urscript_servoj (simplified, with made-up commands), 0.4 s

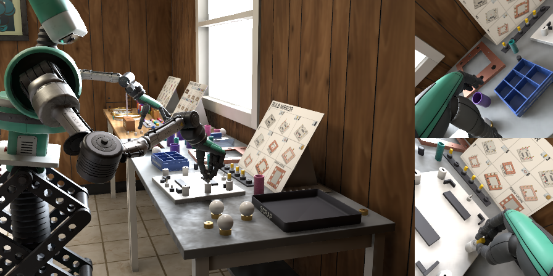R joints 39 50 -39 112 49 -63 19, 520 -164 837, 0 5 -100, 90 43 2, 0, tips 15 39 124, 25 57 126, 6 49 124, -10 43 56, -22 42 51. L joints 90 99 -88 126 74 -48 23, 441 360 917, 1 -1 -100, -99 17 -1, 96, tips 15 12 123, 21 -106 124, 4 -106 125, -13 -107 122, -28 -104 102. Torso joints 225. Base. Camera 124 -1491 1222, 28 94 -19, 96 -28 -1
right: servoj([0.6855, 0.8781, -0.6835, 1.9572, 0.8543, -1.1077, 0.3368])
right: rq_move(255)
right: set_thumb([0.015, 0.039, 0.124])
right: set_index([0.025, 0.057, 0.126])
right: set_middle([0.006, 0.049, 0.124])
right: set_ring([-0.010, 0.043, 0.056])
right: set_little([-0.022, 0.042, 0.051])
left: servoj([1.5688, 1.7340, -1.5341, 2.1956, 1.2968, -0.8436, 0.3930])
left: rq_move(0)
left: set_thumb([0.015, 0.012, 0.123])
left: set_index([0.021, -0.106, 0.124])
left: set_middle([0.004, -0.106, 0.125])
left: set_ring([-0.013, -0.107, 0.122])
left: set_little([-0.028, -0.104, 0.102])
set_torso([0.225])
set_base([0.000, 0.000, 0.0000])

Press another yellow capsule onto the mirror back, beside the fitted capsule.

right: servoj([0.6617, 0.8605, -0.6816, 1.9894, 0.7355, -1.1485, 0.4954])
right: set_thumb([0.017, 0.050, 0.120])
right: set_index([0.021, 0.044, 0.121])
right: set_middle([0.006, 0.051, 0.125])
right: set_ring([-0.010, 0.043, 0.055])
right: set_little([-0.021, 0.041, 0.052])
left: servoj([1.5691, 1.7330, -1.5338, 2.1956, 1.2962, -0.8446, 0.3940])
set_base([0.000, 0.000, -0.0003])
